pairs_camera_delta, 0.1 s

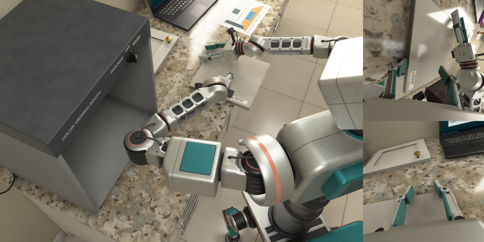R 117 -331 1594, -78 -3 62, 43 -75 51, 64. L 196 -138 1433, 29 -11 95, 35 -91 -21, 98. Camera 1167, 0 -56 -83

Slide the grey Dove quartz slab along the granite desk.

R: position x=+40 y=-23 z=+19 rotation rx=+0.0 ry=-1.0 rz=-2.0 grip=+1 | L: position x=+49 y=-31 z=+20 rotation rx=+1.5 ry=-0.2 rz=-2.0 grip=-2
